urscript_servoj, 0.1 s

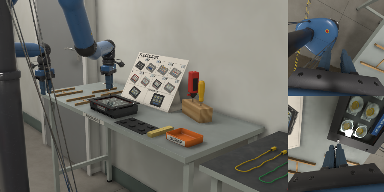R joints -37 25 65 0 -90 -82, 483 89 107, 1 0 -100, -87 -49 0, 8. L joints 9 -43 127 0 -84 -84, 170 229 98, 0 0 -100, 97 25 0, 28. Torso joints 816. Base. Camera -592 -1504 557, 62 74 -26, 77 -64 0
servoj([-0.6507, 0.4395, 1.1301, -0.0074, -1.5669, -1.4351]) # right
rq_move(234) # right
servoj([0.1503, -0.7520, 2.2222, -0.0016, -1.4731, -1.4648]) # left
rq_move(178) # left
set_torso([0.816])
set_base([0.000, 0.000, 0.0000])

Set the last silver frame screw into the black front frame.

servoj([-0.6486, 0.4348, 1.1385, -0.0066, -1.5699, -1.4376]) # right
rq_move(255) # right
servoj([0.1357, -0.7541, 2.2241, -0.0028, -1.4723, -1.4503]) # left
set_base([-0.001, -0.003, 0.0071])
